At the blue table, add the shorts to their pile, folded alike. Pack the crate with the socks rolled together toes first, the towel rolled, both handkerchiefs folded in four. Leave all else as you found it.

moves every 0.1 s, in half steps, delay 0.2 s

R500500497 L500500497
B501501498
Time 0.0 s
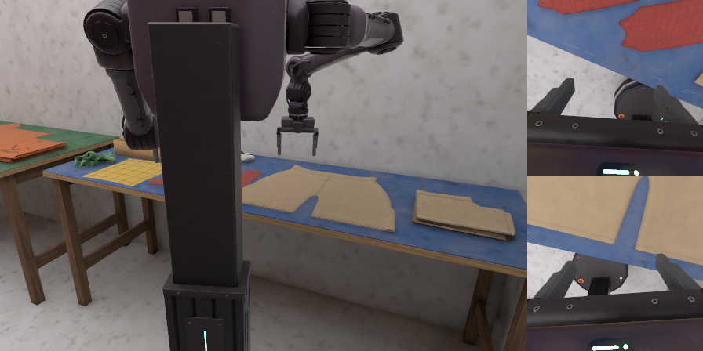C521 R529591552500600500600500493110e580493508 L411609582500600500600500493110e418558492

B504504491
L500502500 B508508482
B512512473
B516515464
B520518456
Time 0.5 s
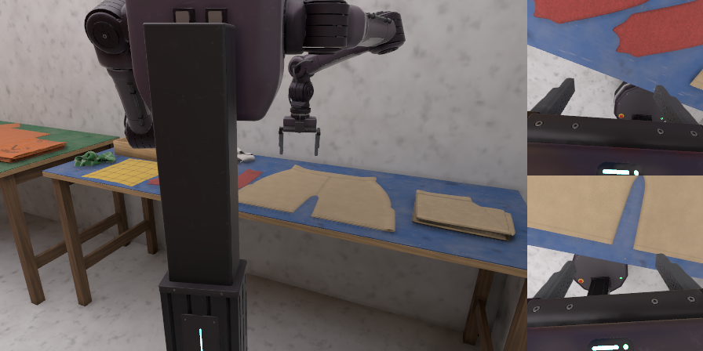C521 R532591552500600500599500488110e581493506 L416609588500600500599500488110e418558498

B524521449
B526524443
B529526437
R498502499 B532528432
B534530427
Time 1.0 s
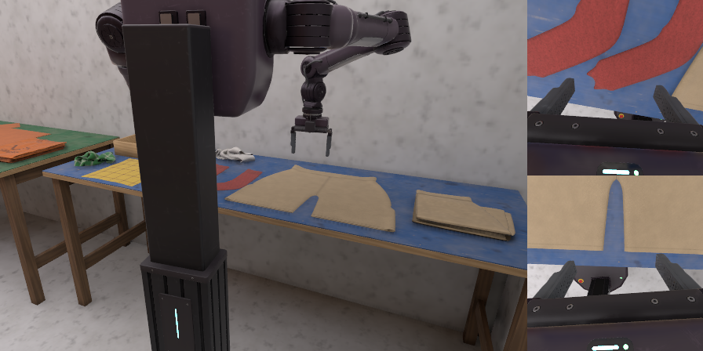C521 R544591553500600500595500468110e582493498 L437609612500600500595500468110e421558523

B535531423
B537532421
B538532421
B537532420
B537532420
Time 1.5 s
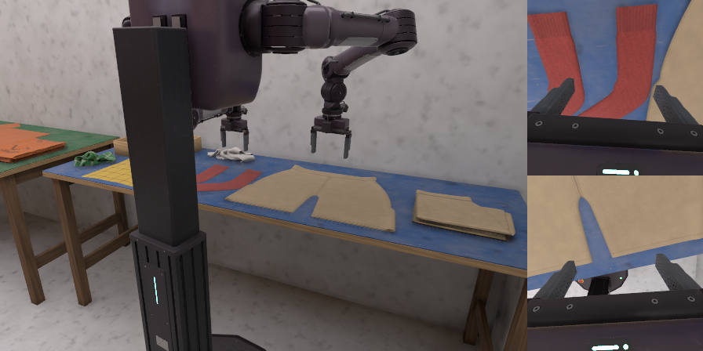C521 R561591550500600500581500442110e582493486 L476609638500600500581500442110e435558558

B536532423
B535530426
B533529429
B531527433
B528525439
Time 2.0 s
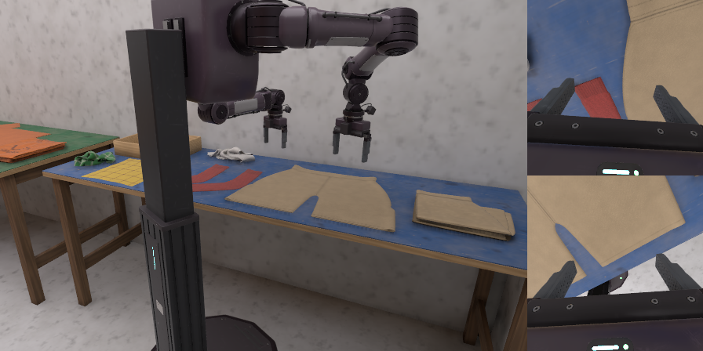C521 R577591543500600500561500420110e577493475 L521609651500600500561500420110e458558586

B525522446
B521520452
B518517460
B514514468
B510510477
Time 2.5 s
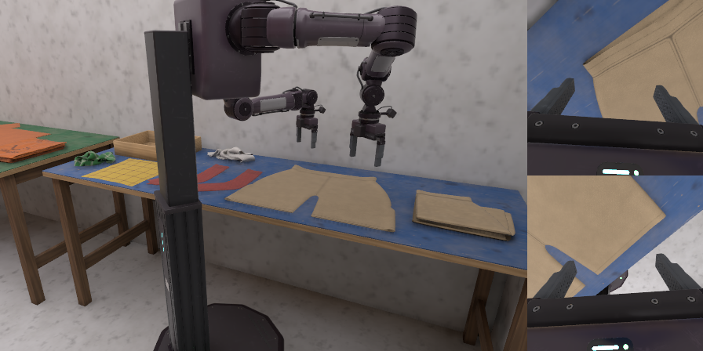C521 R586591534500600500543500410110e573493468 L553609652500600500543500410110e478558601

B506506486
B503502494
hold
hold
hold
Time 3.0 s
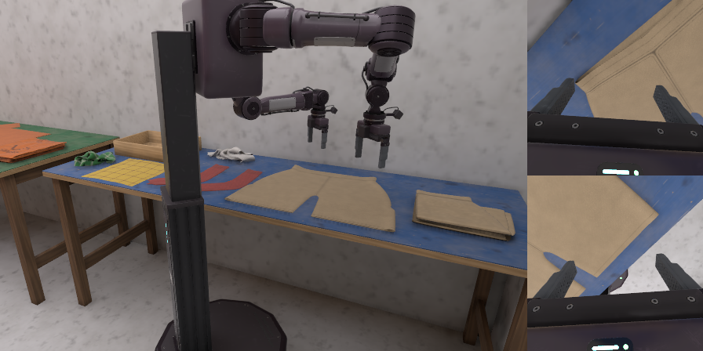C521 R588591532500600500539500408110e572493467 L561609651500600500539500408110e483558604

hold
R478504508501496498500 L497502500501498498500
R455506517503490497493 L493502499501494498493
R429508527504484498500 L487502500503492497500
R412512534504478498489 L486504501503490497489
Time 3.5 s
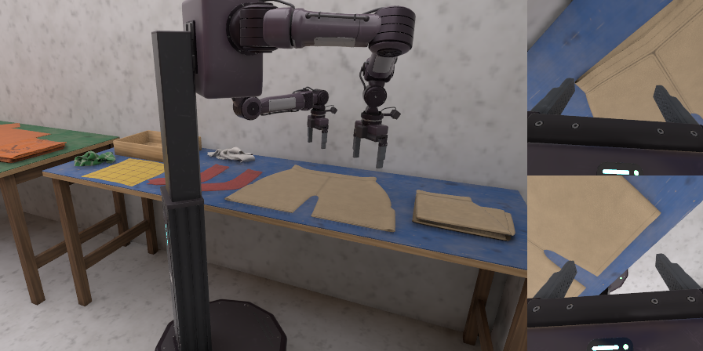C521 R583592534501600501542500409110e572493467 L560609651500600500541500409110e483558603

R407518537505476497500 L485508503503490497500
R407520537505476497484e504516537 L485508503504490495488
R408522536505478497500e504514542 L484510500504488495500
R407524535505478497496e503518547 L484512500504488495496
R408526533505476497500 L482514500503490497500
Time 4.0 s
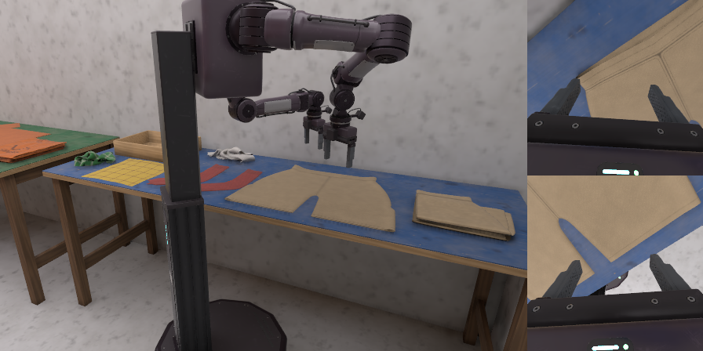C521 R559596544503600506561503421094e573498475 L557611652504600504550501413094e478561602

R409528531505476497495 L483514502503490497495
R411532533505478497500 L483516502504488495500
R412532531505478497496 L482518500504488495496
R412534531505476497500e486534564 L482520500504490495500
R413536530505476497495e480534569 L482520500504490495495
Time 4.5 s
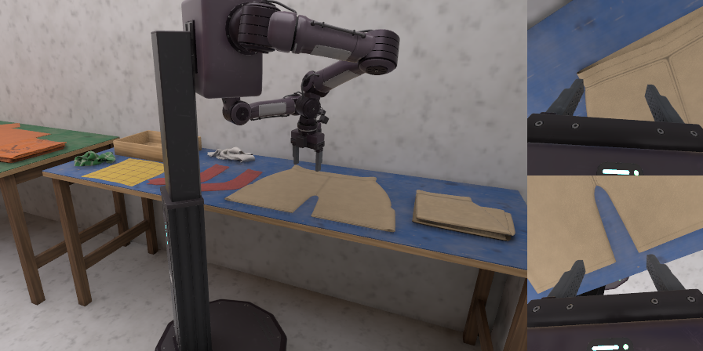C521 R534604553504599511577504436081e571507490 L552615652507599507559502419082e472563599

R415536531505478497500e475536568 L482520500503490497500
R416536529505478497496e469536565 L480520499503488497496
R415538528505476497500 L482520500504488495500
R415538528507476495495 L480524499504490495495
R417538528507476495500 L480524499504488495500
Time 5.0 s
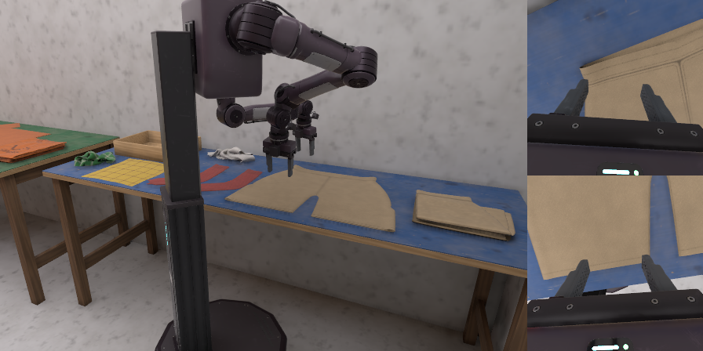C521 R511614562505598517589504455072e563517509 L547620653510599511567502426073e466564597

R417542528505476497495e452548543 L479526501504486495494
R419548526505474497500e448564522 L479532501505484494500
R420552525507474498495e446568509 L477536499505482494495
R420554522508474496500e443568500 L477540499507484495500
R424556520507476495497e441564496 L477542499507484495500
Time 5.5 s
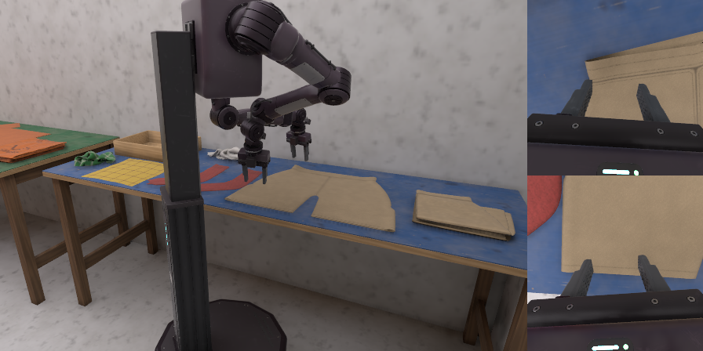C521 R488626570503597523597502478057e549532519 L542628653513598517577501436057e461566593

R440548516505480497500e453548495 L480536499504486495500
R457534511504484498500e467530496 L486526499503490497500
R478518505e484514497 L494516498
L498506499501498498497
hold
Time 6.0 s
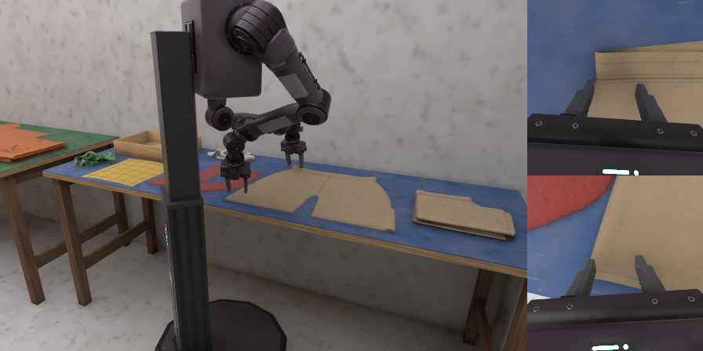C521 R474636574502596527600500494054e537544519 L537637653514597521583500445057e458566591

R500502497
hold
hold
L500500497
hold
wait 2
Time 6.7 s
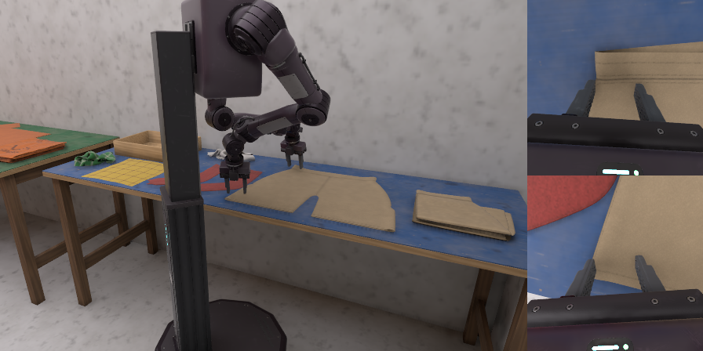C521 R474637574502596527600500494054e537544519 L538637653514597522584500445054e457566590

hold
hold
R498504496
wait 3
R498506499 L497506497
R497510500e496510489 L497510497
R497516500e494514485 L497516497
R497520497e493512489 L498518499
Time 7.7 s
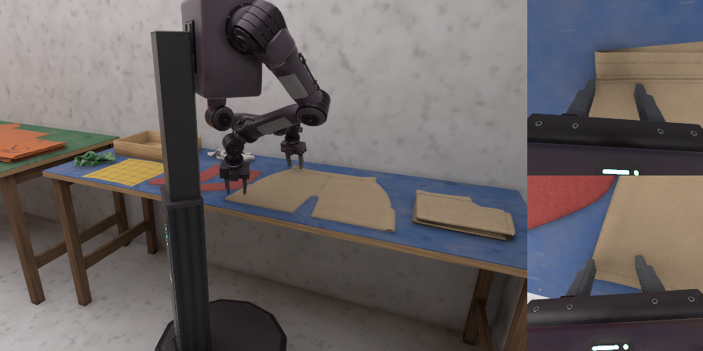C521 R474638574502596527600500494054e537545518 L537637653514597522584500445054e457566590

R497522497e494510492 L497520500
R497520497e493510489 L497518500
R498516499e493510489 L496516499
R498512499e495508491 L498512499
R498514499e497506495
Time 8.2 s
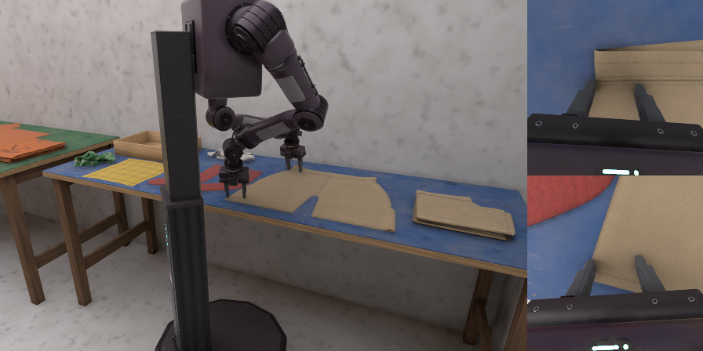C521 R473642574502596527600500494054e535548515 L537642653514597522584500445053e459566590

hold
hold
R501514498500500500492 L500510497500500500493
R504514498500500500490 L501510496500500500490
R507514498499500502490 L502510494499500502490
R510514498 L505510494
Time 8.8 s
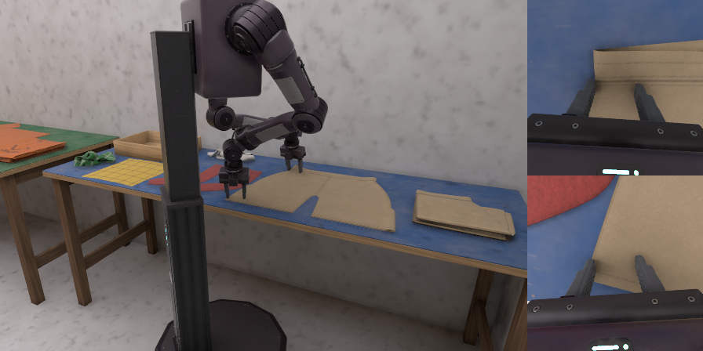C521 R473642574502596528600500494053e535548514 L537642653515596522584500445053e459566590

R510514498500500500490 L502510494500500500490
R513514497500500500490 L504510493500502500490
R514514496498500499490 L502510494500500503490
R514514496498500499490 L504510495500500503490
R508514496500500500490 L503510497500500500490
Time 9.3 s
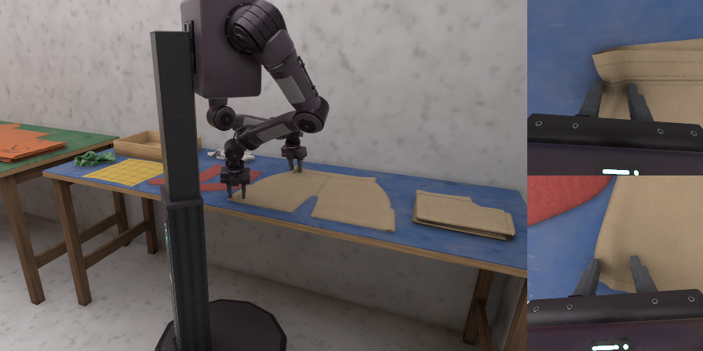C521 R475642574502596528600500494034e536548514 L539642652515597522584500445024e460566591

R510514498500500500490 L504510495500500500490
R508514496497500500490 L501510496499500502494
R511514496497500500490 L504510495500500500493
R508514496500500500492 L504510495500500500495
R509514495500500500493
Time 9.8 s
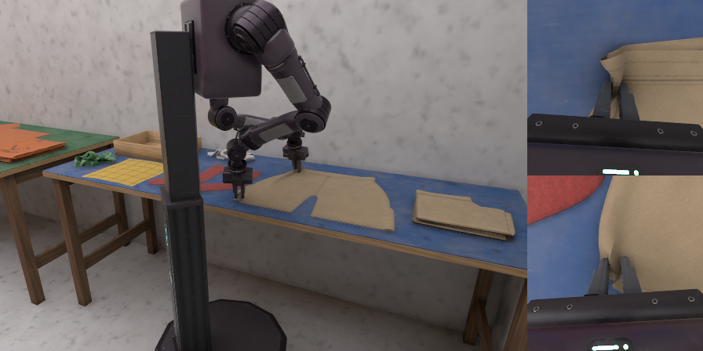C521 R477642574501596528600500494013e537548513 L540642651515597522584500445009e461566591

R507514495498500499495 L501512498
hold
L498512499
L498512499500500500490
hold
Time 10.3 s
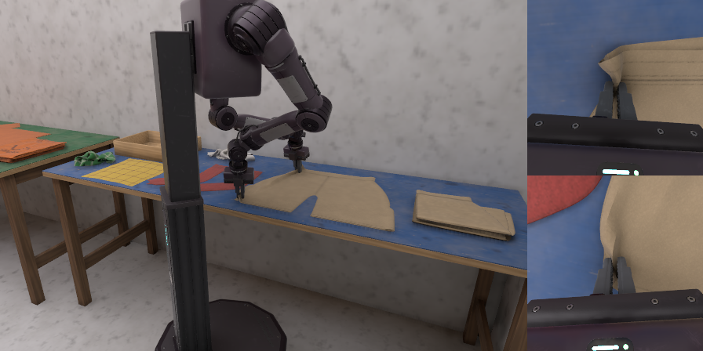C521 R478642574502596528600500494006e537547513 L541642651515597521584500445006e461566591

hold
R507500495500502503500 L498506499502500501500
R511484493501504506500 L500498497503498503500
R514460493502508510500 L501488498506496502500
R516444490502510510500e537484468 L503478500507494504500
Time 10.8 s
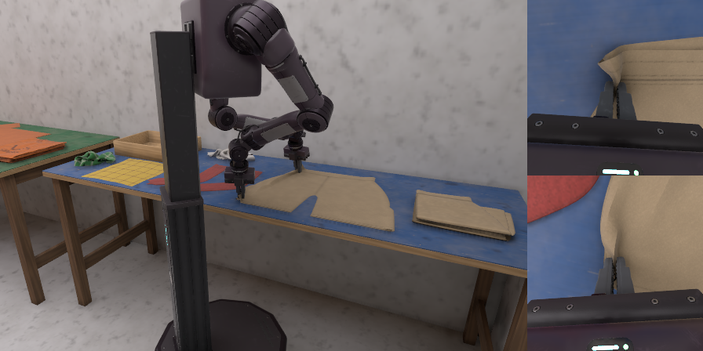C521 R479640574500596528600502492004e540547511 L541642650514596522584501446005e460566591

R520440488504510511500e538482467 L505474497507494504500
R522444489504512511500e536484462 L505474497507496501500
R525446489504512511500e533484460 L505476497507496501500
R526446488504510511500e532482459 L505476497507494504500
R527450486504510511500e530482457 L507476495507494504500
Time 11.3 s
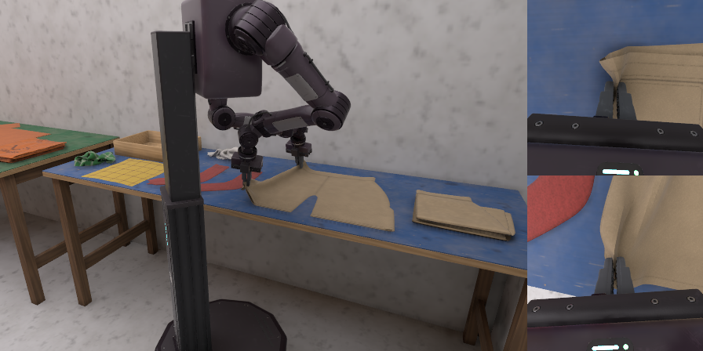C521 R485624571493595532598513482004e549543501 L543635650511595529586506450005e459566595

R530452486504510511500e527480458 L507480495506496502500
R531452484502510510500e527478458 L508480496506496502500
R532454483502510510500e526476456 L508478496506496502500
R535456482504510511500 L508480496507496501500
R538456482504510511500 L508482494506496502500
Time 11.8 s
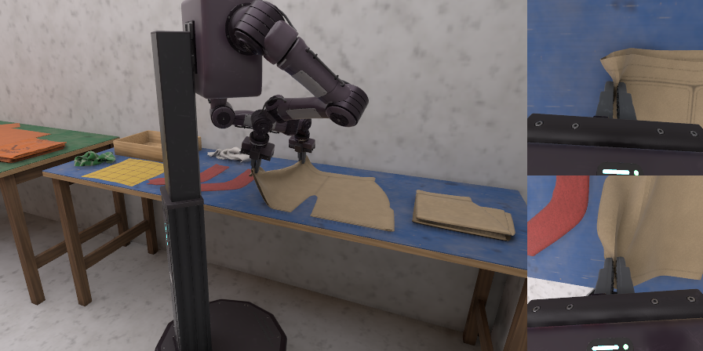C521 R494610567487592536594523474004e557537488 L545628649507593535588511454005e459565601

R541458482502508510500 L511480493506496502500
R542460480502508510500 L512482495507496504500
R545462477502510510500 L511484496507496504500
R545464477502510510500 L509484495506494502500
R537472481504508508500 L508486494504496501500
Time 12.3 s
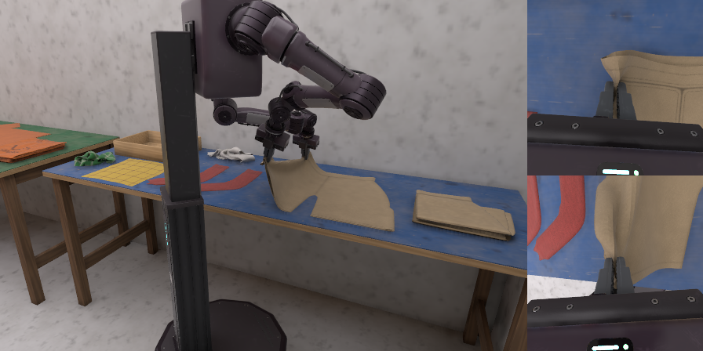C521 R506597562482590540588533466004e562529473 L548623648503591541590516458005e462563608

R526480488503504505500 L505492497504498501500
R514490493500502503500
hold
hold
hold
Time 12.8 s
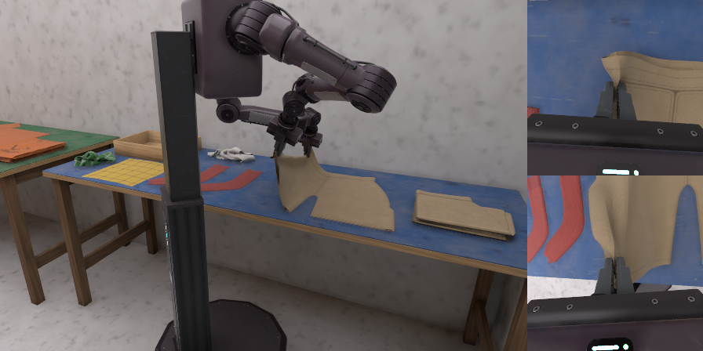C521 R513592559479588543585538463004e563524465 L550621647501590543590518461005e464561611

hold
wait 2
B501499500
B505495500
B513486500
B522476500
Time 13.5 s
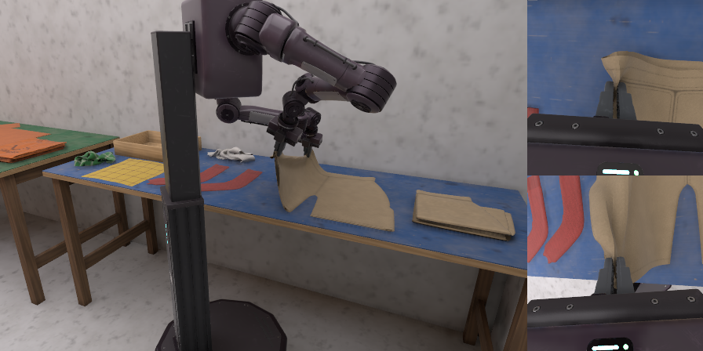C521 R513592559480588542585537463004e564524464 L550621647501590543590517461005e465561610

B531468500
B537461500
B541457500
B542456500
B540457500
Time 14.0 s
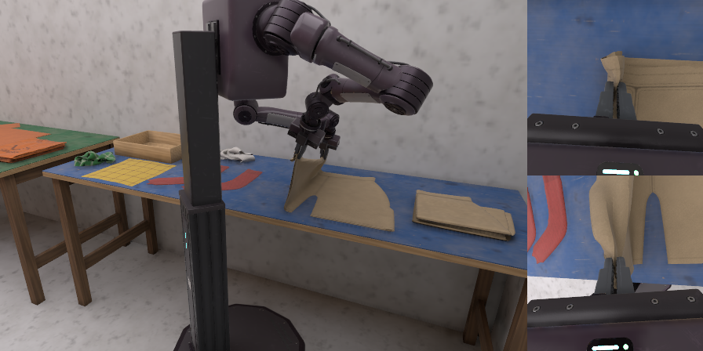C521 R537593549479588542585537463004e587524454 L574621636501590543590518461005e489561600

L497500500 B537460500
B532466500
B525473500
B517482500
B508492500
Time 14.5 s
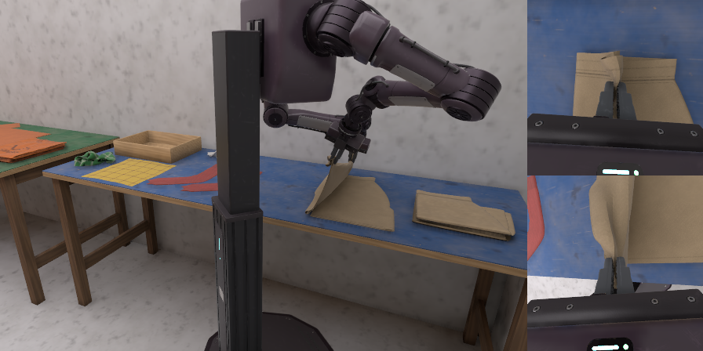C521 R563593537479588543585538463004e613524443 L600621625501590544590518461005e514561589

hold
hold
B500500500
hold
hold
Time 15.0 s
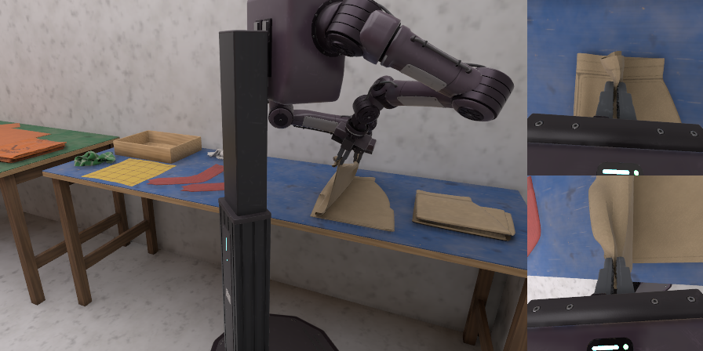C521 R564592537480588542585537463004e615524442 L601621624501590543590517461005e516561588

hold
hold
hold
L498500499
hold
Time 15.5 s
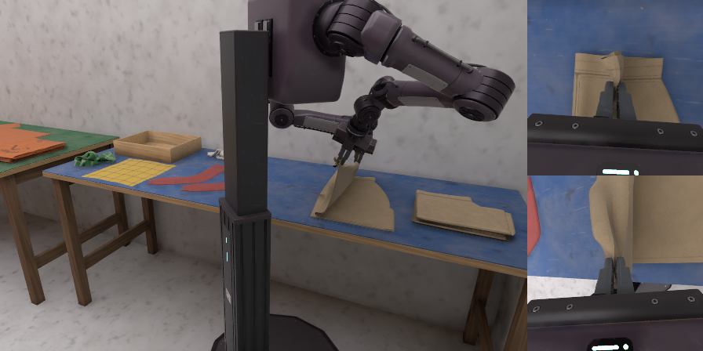C521 R565593537480588542585537463004e616524442 L602621624501590543590518461005e517561588

hold
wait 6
R500502497 L498502499
R509508495500500503500 L501506498502500501500
R522518489499502507500 L504508498503498505500
R535528482498504512500 L508512496505498507500
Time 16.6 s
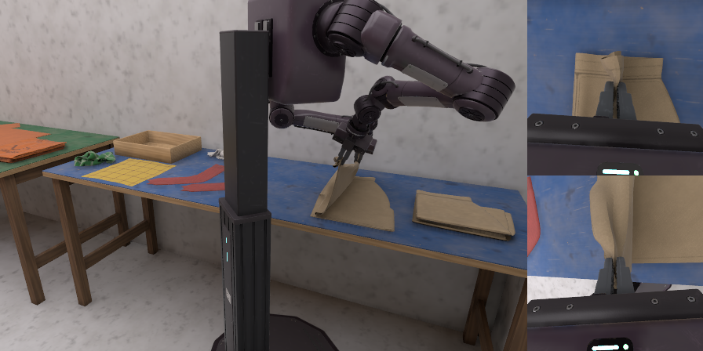C521 R565593536479588542585538464004e615524441 L602621624501590543590518461005e517561588

R545536477497506516500 L508516496506498508500
R546540479497506516500 L508516496508498509500
R545542480497504516500 L507516498507498511500
R542544480497504516500 L507518498507498511500
R541546482497506516500 L507518498508498509500
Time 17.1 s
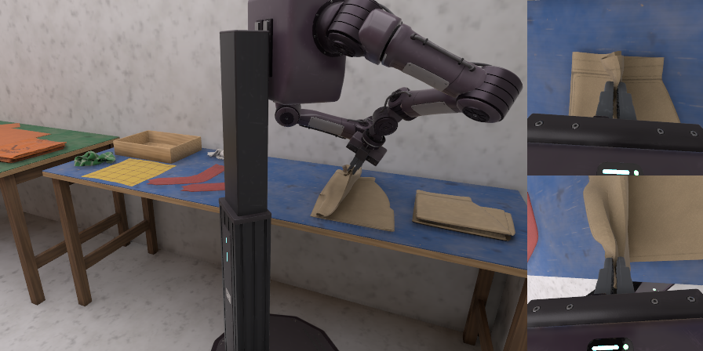C521 R576602532470586542578547459004e613523432 L605624623493587548589527464005e526559589

R538548482497506516500 L508518496506498508500
R534548484497504516500 L508518496505498509500
R531550484497504516500 L507520495505498509500
R530552486497504516500e503510518 L507520498506498508500
R529554487499504514500e504512524 L507520498506498508500
